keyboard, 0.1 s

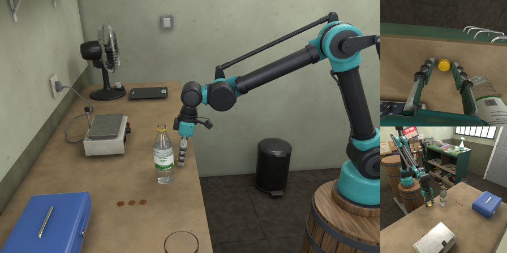R -45 635 1029, -17 99 1, -6 0 -100, 46. Camera 656, -1 44 90, 100 2 0

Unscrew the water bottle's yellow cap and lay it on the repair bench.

> r4 s1
